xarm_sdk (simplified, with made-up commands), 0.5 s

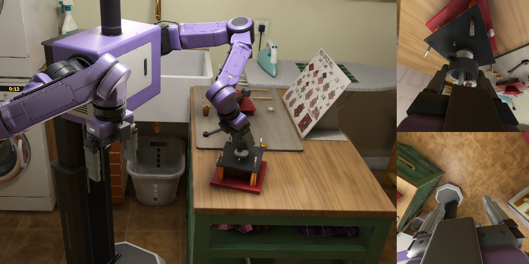R 352 -414 309, 0 0 -100, -21 -98 0, 94. L 462 128 145, 23 45 -86, -88 47 0, 68. Base. Camera 873 -1079 851, -38 79 -48, 89 45 4
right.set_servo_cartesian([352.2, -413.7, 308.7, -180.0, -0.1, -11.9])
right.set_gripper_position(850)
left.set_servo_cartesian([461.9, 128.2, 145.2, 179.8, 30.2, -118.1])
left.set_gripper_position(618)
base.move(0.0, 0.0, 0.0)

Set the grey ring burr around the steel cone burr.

right.set_servo_cartesian([351.6, -413.6, 309.0, -180.0, -0.1, -11.9])
left.set_servo_cartesian([461.8, 127.4, 139.9, 179.8, 30.3, -118.2])
left.set_gripper_position(526)
